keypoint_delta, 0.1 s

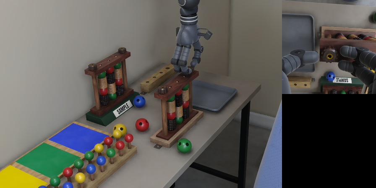R 136 633 1396, -1 100 0, -59 0 -81, 37, tips 0 -31 158, 15 30 160, -15 29 160. Base. Camera 840, -3 46 89, 100 7 0

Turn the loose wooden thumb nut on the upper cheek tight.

R500500500498500496503500503t500503500i500497500m500498500 B500500500
